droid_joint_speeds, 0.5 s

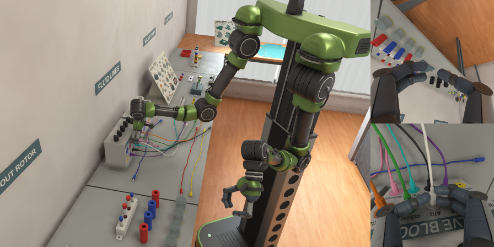R joints 9 18 83 -33 -105 -76, 568 -346 952, 14 8 -99, 47 87 14, 7, tips 0 -12 127, 12 12 129, -12 13 130. L joints 15 -17 142 -30 -97 -95, 398 337 1088, 47 -6 -88, -16 97 -15, 17, tips 0 18 129, 12 -16 130, -12 -16 130. Torso joints 758. Base. Camera 865 930 1895, -35 -77 -53, -93 37 7

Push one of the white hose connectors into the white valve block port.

[0.00, -0.02, 0.07, -0.01, -0.04, -0.04, 0.86, 0.000, -0.001, 0.000, 0.000, 0.002, 0.001, 0.000, 0.002, 0.000, 0.00, 0.00, 0.00, 0.00, 0.00, 0.00, 0.86, 0.000, 0.000, 0.000, 0.000, 0.000, 0.000, 0.000, 0.000, 0.000, 0.000, 0.001, 0.000, 0.000]
